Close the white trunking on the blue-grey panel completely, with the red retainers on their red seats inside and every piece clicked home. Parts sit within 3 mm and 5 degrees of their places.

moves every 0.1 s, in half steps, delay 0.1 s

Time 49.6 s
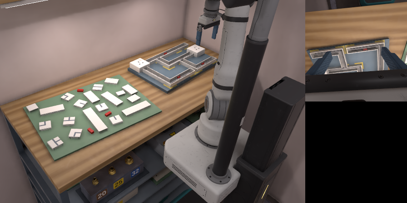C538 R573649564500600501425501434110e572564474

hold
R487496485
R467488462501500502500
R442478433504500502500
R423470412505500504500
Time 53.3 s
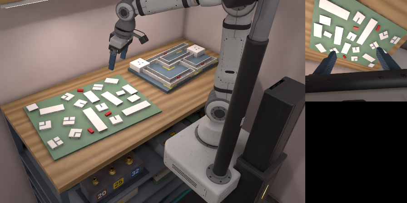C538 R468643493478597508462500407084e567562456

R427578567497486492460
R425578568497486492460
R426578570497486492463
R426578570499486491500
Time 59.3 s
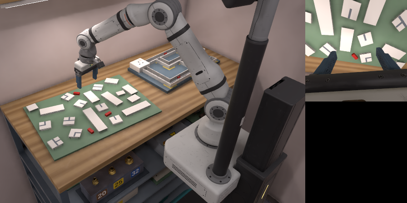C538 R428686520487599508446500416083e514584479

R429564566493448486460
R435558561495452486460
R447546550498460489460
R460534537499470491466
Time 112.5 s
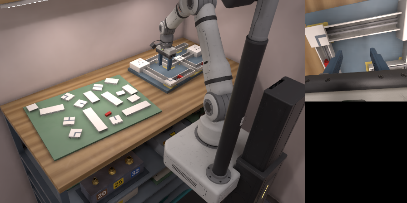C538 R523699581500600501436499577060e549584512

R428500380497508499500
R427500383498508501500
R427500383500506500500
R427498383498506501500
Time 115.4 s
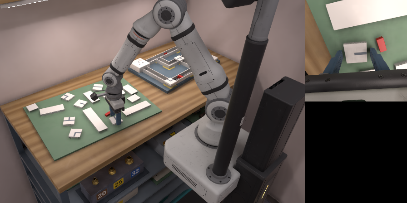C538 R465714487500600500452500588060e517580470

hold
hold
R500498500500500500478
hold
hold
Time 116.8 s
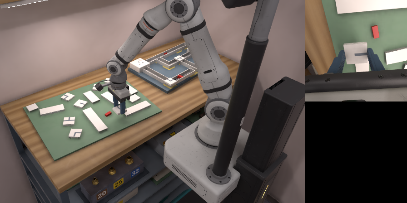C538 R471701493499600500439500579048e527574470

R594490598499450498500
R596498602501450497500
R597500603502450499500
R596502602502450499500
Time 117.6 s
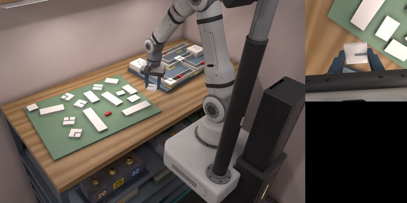C538 R510698534499600500402499520048e547570484

R595502604502450499500
R595502604502450499500
R594500603502450499500
R596502602502450499500
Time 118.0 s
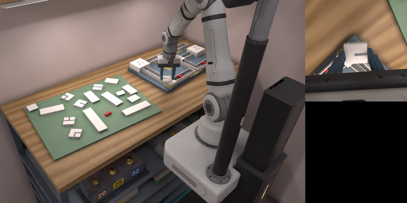C538 R529698554499600499401499485048e553572494

R595502604502450499500
R597502603502450499500
R592504599502452499500
R584508591502456499500
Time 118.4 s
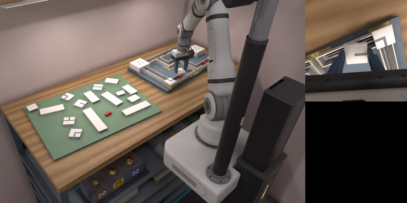C538 R549698575499600500412499452048e561577506

R569512576502462499500
R554514558502470499500
R535512537502480499500
R519508521500490500500
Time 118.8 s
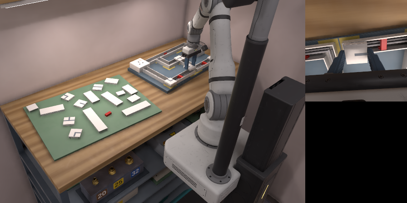C538 R562701589500600500427500432048e567584516

R507506510500496500500
hold
hold
hold
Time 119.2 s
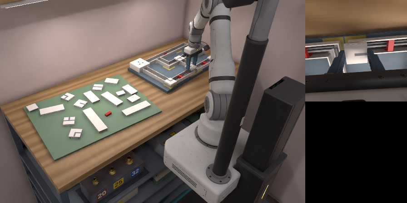C538 R563702591500600500429500429048e568585518

R502512499
R503524501
R503532501
R500530500
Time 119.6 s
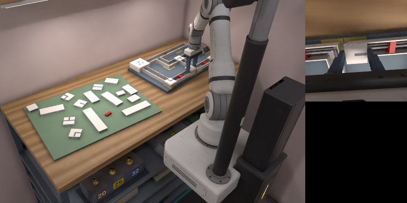C538 R564705591500600500429500430048e568586519

R500528500
R500526500
R500526500
R500524500
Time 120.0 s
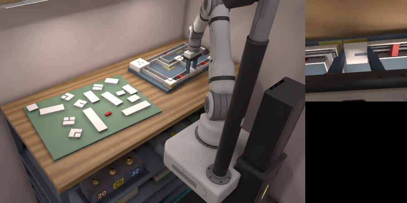C538 R564707591500600501429500430048e567588521

R501510502
R501498502
R501494502
hold
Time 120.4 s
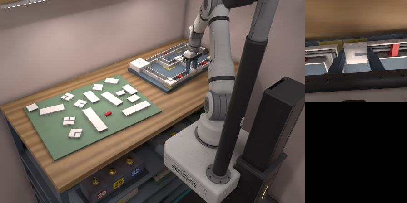C538 R564707591500600500429500430048e568588521

hold
R501494502500500500510
R501494502500500500508
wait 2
R497494499
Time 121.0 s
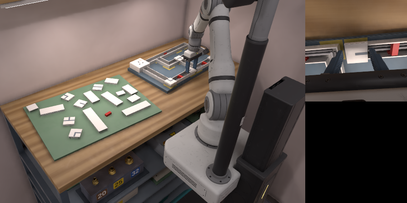C538 R564707591500600500429500429056e568587521

R487476495
R470456489500498500500
R433458473500496500500
R397476459500494500500
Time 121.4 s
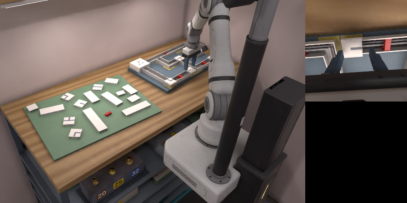C538 R560701589500600500430500429056e566585518

R374492453500494500500
R371498453500494500500
R374500450498494501500
R374500450498494501500
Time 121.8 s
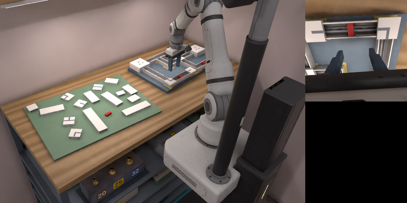C538 R535699580500600501433501426056e556582511

R373500449498492501500
R371500450500492500500
R372500451500494500500
R372500451498494501500
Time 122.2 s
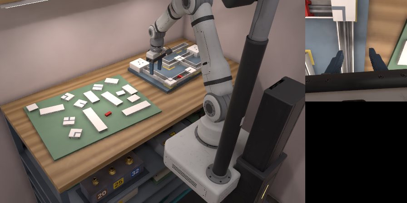C538 R509699570501600500437501423056e544582507

R374500453499494503500
R374500453499492503500
R374500450500492500500
R372500451500494500500
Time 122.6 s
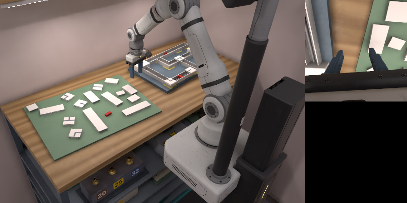C538 R483699560500600500440500420056e532585503

R372500451500494500500
R372500451499494503500
R372502451499492503500
R374500450498492501500
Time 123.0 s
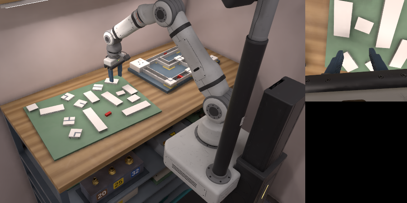C538 R457699550500600500444500417056e518591500

R372500451500492500500
R372500451501494502500
R372502451501494502500
R375502452498494501500
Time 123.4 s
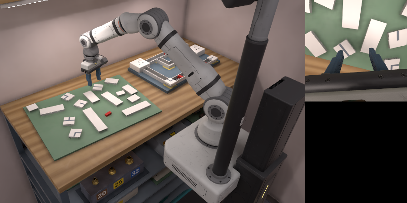C538 R431699540500600500448501415056e504601496

R382506455498494501500
R391510458501494502500
R414512467501494502500
R437514475
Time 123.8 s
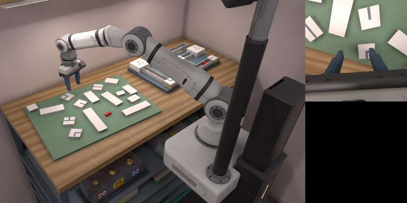C538 R407700531501600500452501412056e490619492

R466510489
hold
hold
R502498499
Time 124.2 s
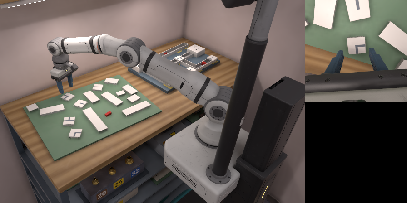C538 R401702529500600500453500412056e485630491

R500502500500500500504
R500520500
R500540500
R500552500
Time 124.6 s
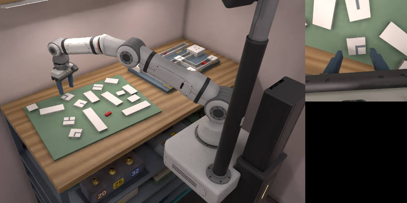C538 R401704529500600500453500412060e485630491

R500548500
R500534500
R500522500
R500510500
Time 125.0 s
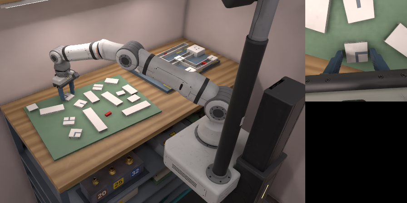C538 R401713529500600500453500412060e483634492

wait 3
R500500500
R500500500500500500478
hold
hold
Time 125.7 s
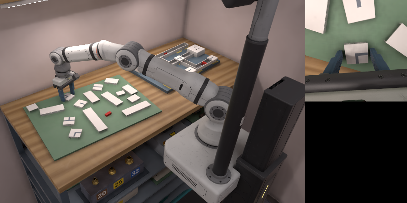C538 R401714529500600500453500412059e483634492

hold
hold
hold
R502482499500502500500
R506450501500504500500
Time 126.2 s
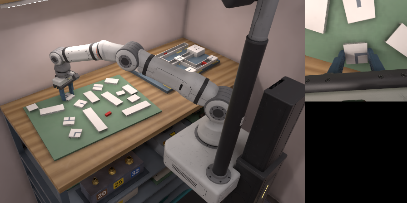C538 R401714529500600500453500412048e483634492

R527426511500512500500
R567424527500526500500
R603444544500536500500
R623468552500540500500
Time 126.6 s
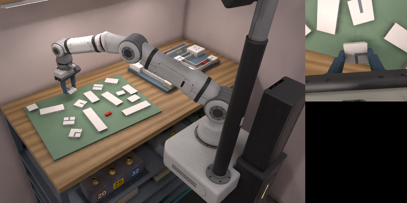C538 R406703531500600500445500417048e488622492

R628490553499538498500
R628498553499538498500
R631500554499538498500
R631498554500540500500
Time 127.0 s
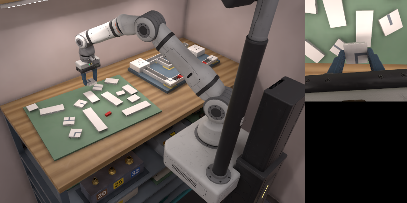C538 R432699542500600500424500435048e504602496

R629498555502540499500
R629498555501540497500
R629500555501538497500
R629500555500538500500
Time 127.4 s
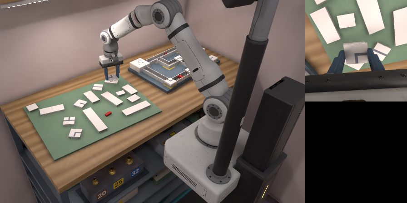C538 R459699553500600500409500459048e518592500

R629498555500538500500
R629498555499540498500
R629500555501538497500
R628500553501538497500
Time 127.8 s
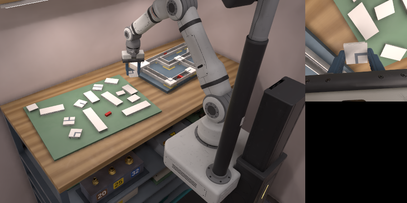C538 R485699564499600500401499485048e531586505

R630498552502538499500
R629498555500540500500
R629500555500540500500
R629500555499538498500
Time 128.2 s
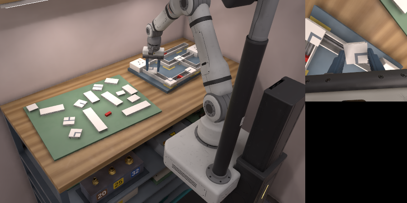C538 R511699575499600500401499513048e544583509

R629500555501538497500
R629500555502538499500
R629500555502540499500
R629500555500540500500
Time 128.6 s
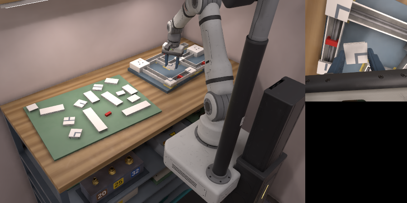C538 R538699586500600500408500539048e556584515

R623502552499538498500
R612506547501534497500
R593510541502528499500
R571512529502522499500
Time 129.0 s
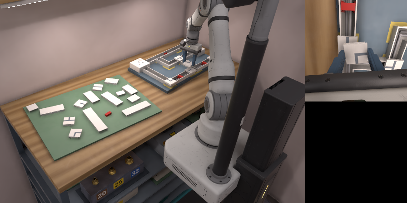C538 R563699597500600499422500562048e567588521

R547512519500514500500
R524508510500508500500
R509504506
R503500501
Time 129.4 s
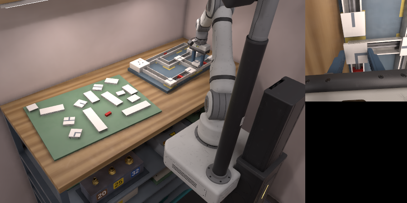C538 R574702601499600500429500571048e573591524

hold
hold
hold
R500512500
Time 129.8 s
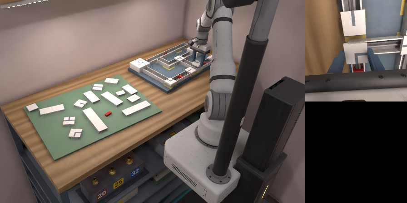C538 R574702601499600500430500571048e573591525

R500524500
R500532500
R500530500
R500530500
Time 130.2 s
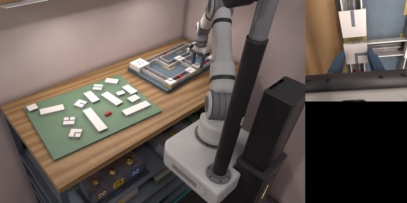C538 R574706601499600500430500571048e573593526

R500526500
R500524500500500500500
R500522500
R500510500
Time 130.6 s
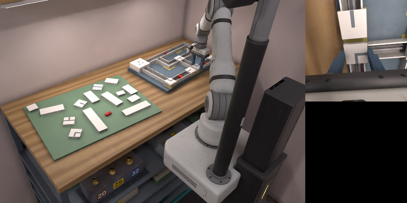C538 R574708601500600500430500571048e573594527

R500496500
R500494500
hold
hold
R500494500500500500512
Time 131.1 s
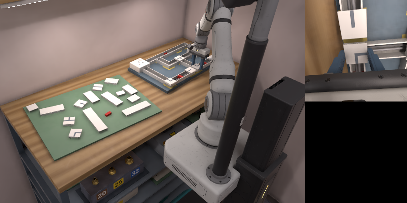C538 R574708601500600500430500571048e573594527

hold
hold
hold
R497486495
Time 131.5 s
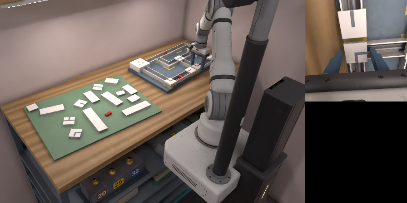C538 R574707601500600500430500571060e573593527

R487462487500498500500
R462452465500494500500
R431466434500490500500
R407486413499488498500
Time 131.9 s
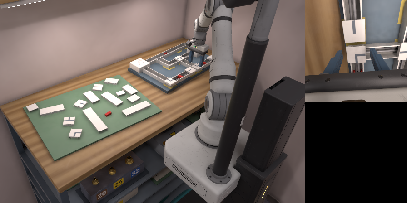C538 R569700597500600500428500569060e571589522

R400494406499486498500
R398498407500486500500
R400500406498484501500
R399500405498484501500
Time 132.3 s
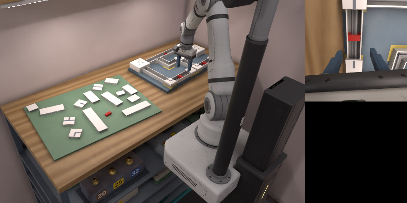C538 R549699578501600501421500562060e562580511

R400500406498486501500
R398498407498486501500
R398500407498486501500
R398500407500486500500
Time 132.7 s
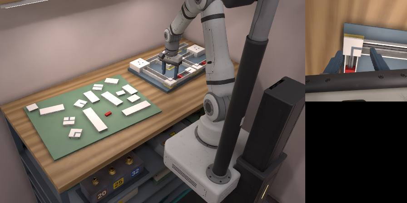C538 R528699559500600500415500553060e554575500

R400500406500486500500
R400500406498484501500
R398500407498484501500
R396500408499486503500
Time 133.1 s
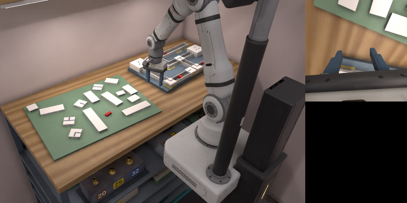C538 R508699540501600500410501544060e546573490

R397500406498486501500
R397500406498486501500
R398500407498486501500
R398500407498486501500
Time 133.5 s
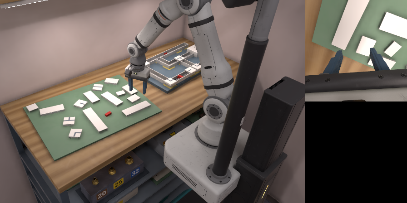C538 R487699521501600501406500535060e537572482

R398500407498484501500
R395500407498484501500
R395500407498486501500
R395500407498486501500
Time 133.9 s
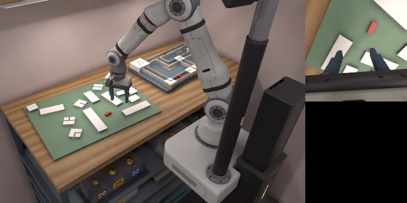C538 R466699502501600500403501525060e527575475

R395500407498486501500
R395502407500486500500
R395502407501486502500
R400504411499484503500
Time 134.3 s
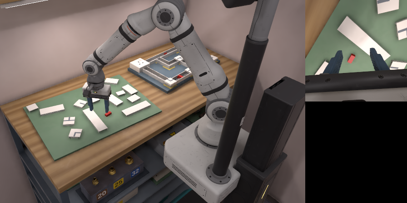C538 R445699483501600501401501515060e516580468

R408506415498486501500
R422510428498488501500
R437514444498492501500
R459512465498494501500
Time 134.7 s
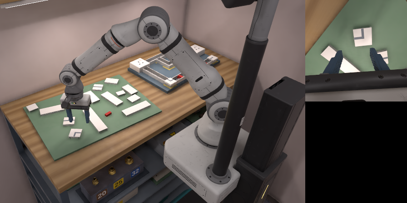C538 R428701467500600501400500506060e504588460

hold
R495502496
hold
hold
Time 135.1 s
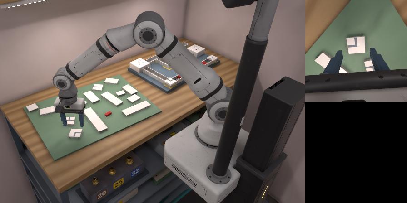C538 R424702463500600500400500504060e501592458

R500520500
R501542502
R501554502
R500550500
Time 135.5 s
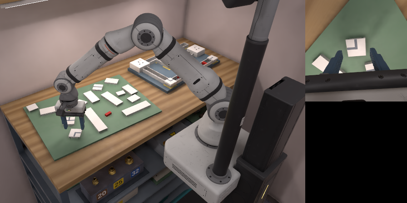C538 R424707464500600500400500504060e499593458

R502536499
R502524499
hold
hold
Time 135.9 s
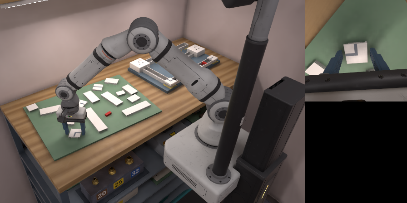C538 R424714464500600500400500504060e496597458

hold
R500500500500500500478
hold
hold
hold
